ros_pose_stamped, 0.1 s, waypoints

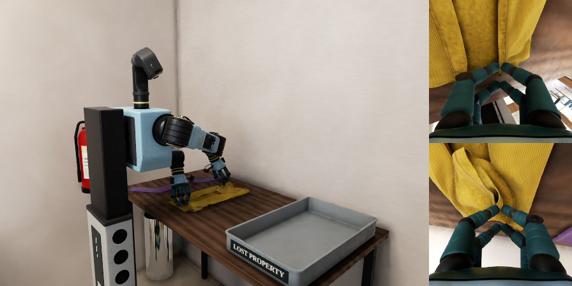R 561 58 53, 35 -21 -91, 8 98 -20, 2, tips 19 -9 131, 19 9 132, -19 8 131, -19 -7 131. L 233 -7 31, -13 -41 -91, 6 -91 40, 1, tips 19 8 130, 19 -9 130, -19 -7 130, -19 6 130. Base. Camera -483 -1104 562, 63 75 -18, 77 -64 0
right_pose: {position: {x: 0.5608, y: 0.0582, z: 0.0528}, orientation: {x: 0.019, y: 0.978, z: -0.104, w: 0.182}}
right_gripper: {position: 0.0015}
right_thumb: {thumb_x: 0.0187, thumb_y: -0.0087, thumb_z: 0.1309}
right_index: {index_x: 0.0186, index_y: 0.0090, index_z: 0.1316}
right_middle: {middle_x: -0.0186, middle_y: 0.0084, middle_z: 0.1308}
right_ring: {ring_x: -0.0186, ring_y: -0.0066, ring_z: 0.1309}
left_pose: {position: {x: 0.2329, y: -0.0074, z: 0.0310}, orientation: {x: 0.976, y: 0.016, z: -0.068, w: 0.207}}
left_gripper: {position: 0.0006}
left_thumb: {thumb_x: 0.0188, thumb_y: 0.0077, thumb_z: 0.1304}
left_index: {index_x: 0.0186, index_y: -0.0091, index_z: 0.1299}
left_middle: {middle_x: -0.0186, middle_y: -0.0073, middle_z: 0.1302}
left_ring: {ring_x: -0.0186, ring_y: 0.0059, ring_z: 0.1303}
base: {forward: 0.0000, left: 0.0000, turn_left: 0.000}

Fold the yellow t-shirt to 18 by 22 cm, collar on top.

right_pose: {position: {x: 0.5614, y: 0.0582, z: 0.0531}, orientation: {x: 0.019, y: 0.978, z: -0.104, w: 0.182}}
right_gripper: {position: 0.0235}
right_thumb: {thumb_x: 0.0187, thumb_y: -0.0194, thumb_z: 0.1314}
right_index: {index_x: 0.0186, index_y: 0.0191, index_z: 0.1313}
right_middle: {middle_x: -0.0186, middle_y: 0.0188, middle_z: 0.1309}
right_ring: {ring_x: -0.0186, ring_y: -0.0186, ring_z: 0.1310}
left_pose: {position: {x: 0.2333, y: -0.0083, z: 0.0308}, orientation: {x: 0.975, y: 0.016, z: -0.068, w: 0.210}}
left_gripper: {position: 0.0243}
left_thumb: {thumb_x: 0.0188, thumb_y: 0.0207, thumb_z: 0.1311}
left_index: {index_x: 0.0186, index_y: -0.0204, index_z: 0.1315}
left_middle: {middle_x: -0.0186, middle_y: -0.0195, middle_z: 0.1309}
left_ring: {ring_x: -0.0186, ring_y: 0.0193, ring_z: 0.1310}
base: {forward: 0.0000, left: -0.0002, turn_left: 0.000}
